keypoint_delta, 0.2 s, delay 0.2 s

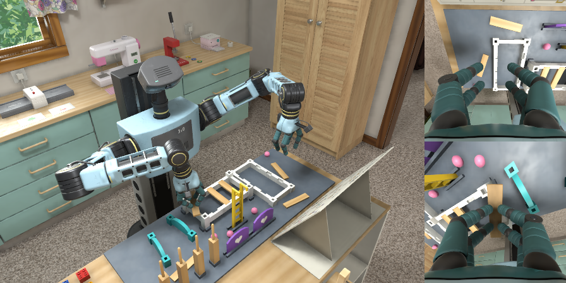R -99 806 818, 16 98 7, -97 17 -19, 6, tips 19 -11 129, 19 12 129, -19 12 129, -19 -11 129. L 248 722 999, 0 100 0, -75 0 -66, 39, tips 19 28 131, 19 -27 131, -19 -27 131, -19 27 131. Base. Camera 923, -2 57 82, 100 4 0

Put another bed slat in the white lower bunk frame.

R539524533484498533506498518t500511495i500481491m500481491r500520490 L500500501t500500499i500499500m500499500r500500500 B500500500
